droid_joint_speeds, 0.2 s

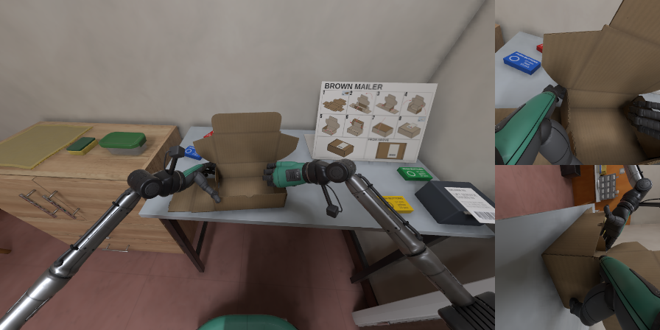R joints 27 36 -25 110 64 -58 -84, 539 -105 33, 67 10 -73, -15 99 1, 18, tips 13 32 122, 21 63 123, 4 67 123, -12 70 122, -28 73 109. L joints 19 38 -21 117 51 -54 63, 505 83 52, 0 -80 -60, -97 -14 19, 96, tips 15 36 106, 21 -130 107, 4 -130 108, -12 -130 104, -31 -124 85. Torso joints 214. Base. Head 0 34. Camera 156 -2 468, 72 0 -69, 0 -100 0

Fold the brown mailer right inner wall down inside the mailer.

[0.05, 0.03, -0.04, 0.01, -0.06, -0.07, 0.01, 1.00, 0.004, 0.010, -0.002, 0.001, -0.008, -0.004, 0.000, 0.000, 0.000, 0.000, 0.000, 0.000, 0.000, 0.000, 0.000, 0.00, 0.00, 0.00, 0.00, -0.01, 0.00, 0.00, 0.00, 0.000, 0.000, 0.000, 0.000, 0.000, 0.000, 0.000, 0.000, 0.000, 0.000, 0.000, 0.000, 0.000, 0.000, 0.000, 0.000, 0.000, 0.000, 0.00, 0.00, 0.00]
